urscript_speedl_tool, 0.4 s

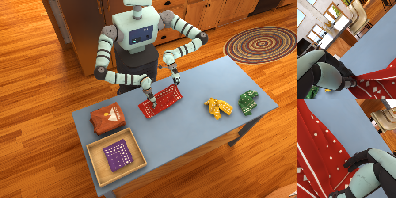R 55 1212 801, -8 99 12, 58 14 -80, 55, tips 13 6 105, 18 73 105, 4 73 105. L 233 1118 908, 14 97 -22, -52 26 81, 0, tips 14 -33 105, 18 -43 106, 5 -41 106. Base. Camera 2098, 2 82 57, 100 -3 0

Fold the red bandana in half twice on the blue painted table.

speedl(in_tool([0.027, -0.021, 0.032, 0.10, -0.01, -0.03]), a=5) # right
rq_move(81) # right
set_thumb([0.000, 0.000, 0.000]) # right
set_index([0.000, 0.000, 0.000]) # right
set_middle([0.000, 0.000, 0.000]) # right
speedl(in_tool([0.000, 0.000, 0.000, 0.00, 0.00, 0.00]), a=5) # left
rq_move(255) # left
set_thumb([0.000, 0.000, 0.000]) # left
set_index([0.000, 0.000, 0.000]) # left
set_middle([0.000, 0.000, 0.000]) # left
set_base([0.000, 0.000, 0.000])
